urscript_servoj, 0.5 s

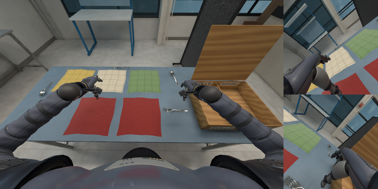R joints 14 56 -26 130 22 -71 50, 493 -269 188, 21 0 -98, 98 -1 21, 56, tips 15 -2 125, 15 93 127, 6 44 73, -10 40 65, -21 39 59. L joints 16 59 -26 131 24 -70 51, 500 270 213, 25 0 -97, -97 1 -25, 96, tips 15 12 123, 21 -106 124, 4 -106 125, -13 -107 122, -28 -104 102. Torso joints 794. Base. Head 0 54. Camera 123 0 675, 58 0 -81, 0 -100 0
servoj([0.2368, 0.9763, -0.4454, 2.2616, 0.3859, -1.2359, 0.8728]) # right
rq_move(107) # right
set_thumb([0.015, -0.002, 0.125]) # right
set_index([0.015, 0.093, 0.127]) # right
set_middle([0.006, 0.044, 0.073]) # right
set_ring([-0.010, 0.040, 0.065]) # right
set_little([-0.021, 0.039, 0.059]) # right
servoj([0.2848, 1.0235, -0.4497, 2.2837, 0.4166, -1.2154, 0.8827]) # left
rq_move(0) # left
set_thumb([0.015, 0.012, 0.123]) # left
set_index([0.021, -0.106, 0.124]) # left
set_middle([0.004, -0.106, 0.125]) # left
set_ring([-0.013, -0.107, 0.122]) # left
set_little([-0.028, -0.104, 0.102]) # left
set_torso([0.794])
set_base([0.000, 0.000, 0.0000])
set_head([-0.0005, 0.9478])

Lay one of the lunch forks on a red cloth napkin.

servoj([0.1361, 0.9234, -0.5130, 2.1616, 0.3212, -1.1754, 0.8745]) # right
rq_move(154) # right
set_thumb([0.015, 0.010, 0.117]) # right
set_index([0.015, 0.080, 0.110]) # right
set_middle([0.006, 0.044, 0.074]) # right
set_ring([-0.010, 0.040, 0.067]) # right
set_base([0.000, 0.000, -0.0002])
set_head([-0.0016, 0.9476])
